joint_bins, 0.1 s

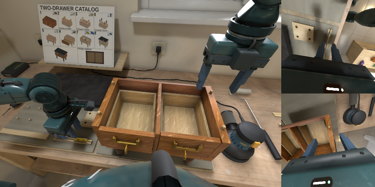R joints 107 42 -83 112 109 -102 72, 388 -149 316, -1 0 -100, 1 -100 0, 74. L joints 90 74 -104 135 80 -80 -28, 310 273 115, 0 0 -100, -100 0 0, 22. Torso joints 490. Base. Head 8 45. Camera 109 11 541, 70 10 -71, 14 -99 0

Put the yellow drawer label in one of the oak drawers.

128 131 128 122 126 125 118 171 125 127 127 127 125 131 128 52 128 128 128 128 128 128
